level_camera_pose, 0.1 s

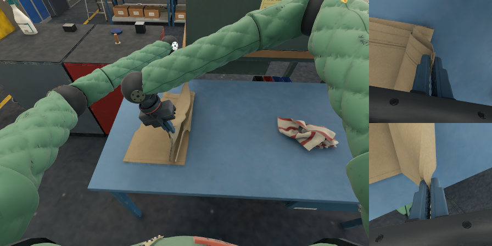R -49 501 378, 40 92 -1, 92 -40 -4, 4. L 11 589 798, 39 92 -2, 92 -39 -4, 5. Base. Head 0 50. Camera 1518, 0 77 63, 100 0 0
R488625345540592499592460496004 L503647449539592498592461496005 B500500500 E500500

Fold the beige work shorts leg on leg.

R495621344537593499593463496005 L508644449536593499593464496004
